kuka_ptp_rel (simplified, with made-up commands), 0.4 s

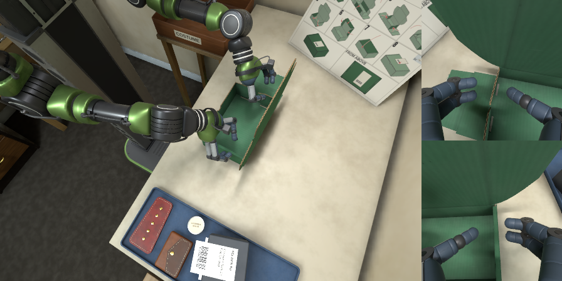R joints -15 -8 100 38 -54 77, 536 -66 96, 62 0 -79, 1 -100 1, 40, tips 0 -29 129, 12 28 131, -12 28 131. L joints -3 -8 101 34 -59 74, 550 172 91, 59 16 -79, 10 -99 -12, 44, tips 0 31 129, 12 -31 131, -12 -30 131. Torso joints 772. Base. Camera 628 -262 706, -25 28 -93, 87 48 -9

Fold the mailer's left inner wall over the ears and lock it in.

R: PTP_REL {A1 0.02, A2 0.00, A3 -0.35, A4 0.19, A5 0.26, A6 -0.30}
R: GRIP(40.0)
L: PTP_REL {A1 -0.17, A2 0.01, A3 -0.42, A4 0.05, A5 0.44, A6 -0.11}
L: GRIP(44.4)
SET_torso({t1 3.1})
